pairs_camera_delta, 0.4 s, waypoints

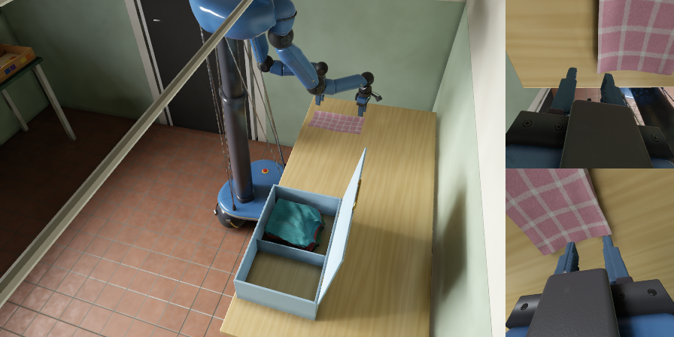R 628 -326 2256, 8 69 72, 51 -65 56, 37. L 403 -406 2360, 8 69 72, -52 64 -56, 37. Base. Camera 1469, -7 -71 -70

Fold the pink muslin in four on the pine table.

R: position x=-61 y=+28 z=-53 rotation rx=+0.3 ry=+17.9 rz=+19.5 grip=+3 | L: position x=+40 y=-25 z=-9 rotation rx=+1.1 ry=+18.2 rz=+19.0 grip=+4 | base forward=+0 left=+0 turn_left=+0.0
